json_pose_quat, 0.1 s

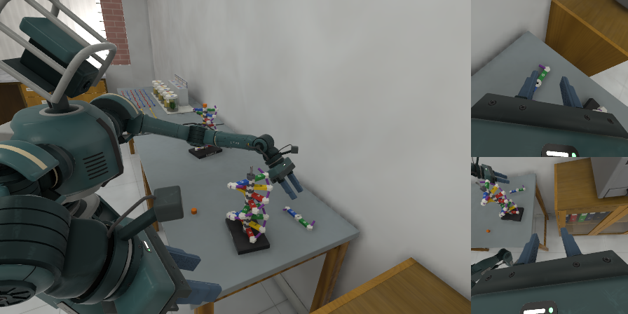R 480 -411 1133, 55 46 -70, 64 -77 0, 44. L 720 121 910, 61 -38 -70, -53 -85 0, 44. Base. Camera 529 -630 1429, -4 89 -46, 100 6 4
{"right": {"position": [0.480, -0.411, 1.133], "rotation": [0.133, -0.866, -0.314, -0.365], "gripper": 0.044}, "left": {"position": [0.720, 0.121, 0.910], "rotation": [0.108, 0.886, -0.254, 0.374], "gripper": 0.044}, "base": [0.000, 0.000, 0.000]}

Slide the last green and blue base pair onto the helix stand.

{"right": {"position": [0.480, -0.411, 1.132]}, "left": {"position": [0.739, 0.128, 0.863], "rotation": [0.075, 0.905, -0.174, 0.382]}}
